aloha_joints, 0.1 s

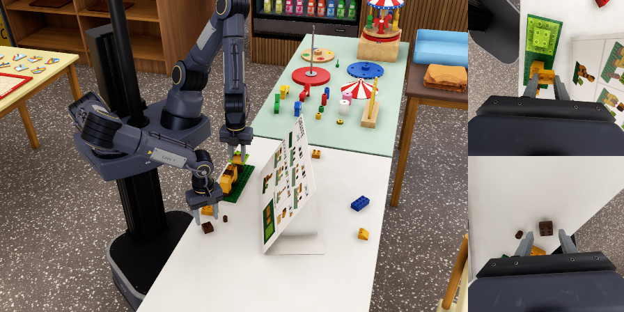R joints 6 68 34 92 -69 57 -100, 477 -37 54, 0 -1 -100, -22 -98 1, 52. L joints -4 30 -1 127 -41 31 -13, 355 190 128, 0 0 -100, 79 62 0, 31. Torso joints 550. Base. Camera 1469 -619 1118, -66 47 -58, 61 79 -5
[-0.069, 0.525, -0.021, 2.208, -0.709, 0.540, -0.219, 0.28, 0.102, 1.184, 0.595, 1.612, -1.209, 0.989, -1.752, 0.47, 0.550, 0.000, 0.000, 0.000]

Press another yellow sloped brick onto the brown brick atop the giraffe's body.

[-0.162, 0.583, 0.005, 2.189, -0.719, 0.550, -0.166, 0.19, 0.102, 1.184, 0.595, 1.612, -1.209, 0.989, -1.752, 0.47, 0.550, 0.000, 0.000, 0.000]
